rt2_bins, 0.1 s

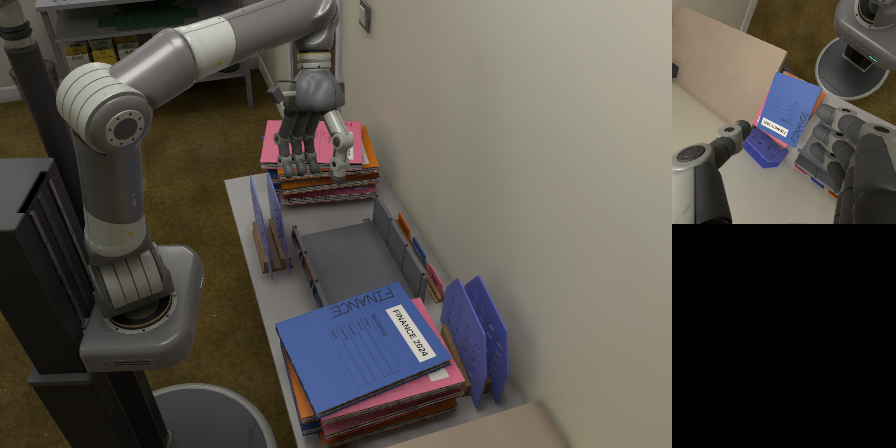R 431 85 561, 2 -45 -89, -61 71 -37, 85, tips 0 -57 176, 30 51 178, 0 51 178, -30 51 178. Base. Camera 413 -758 1181, 5 74 -67, 100 -5 1

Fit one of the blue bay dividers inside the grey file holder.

0 126 142 117 137 132 139 133 128 129 128 128 123 128 128 123 128 128 123 128 128 128 128
